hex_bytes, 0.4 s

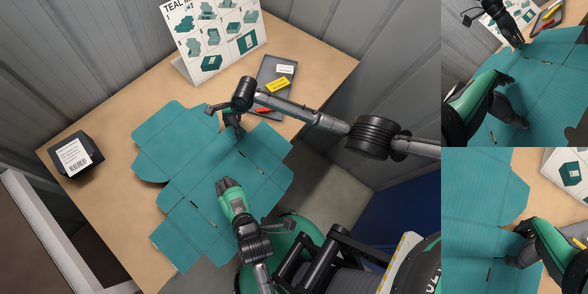R 41 670 379, 18 91 -38, -39 42 82, 52, tips 15 13 124, 21 80 125, 4 80 125, -12 81 122, -27 83 109. L 40 683 146, -7 97 24, 31 25 -92, 96, tips 15 13 123, 21 -102 125, 4 -106 126, -13 -107 122, -28 -104 102. Base. Camera 1504, -1 90 43, 100 1 0

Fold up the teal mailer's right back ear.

7F07A77D57F77AD73D7668008008008008008008008008008008008008008008008167B787A54A8087FF0008017F1801800800800800800800800800800800800800800800800
